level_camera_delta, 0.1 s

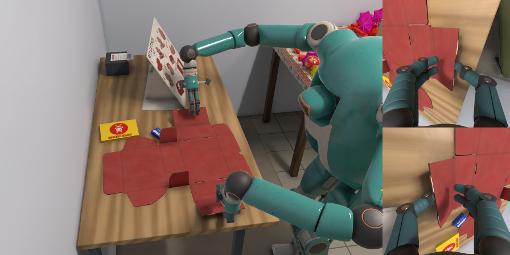R 7 866 1203, 9 89 -45, 16 -46 -87, 29, tips 0 -24 146, 12 23 146, -12 23 146. L 100 872 709, -8 89 45, 16 46 -87, 31, tips 0 24 146, 12 -23 147, -12 -23 147. Base. Camera 915, 0 62 78, 100 0 0

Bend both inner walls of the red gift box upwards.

R504501492500500500499t500501500i500500500m500500500 L500500492500500500499t500499500i500499500m500499500 B500500500
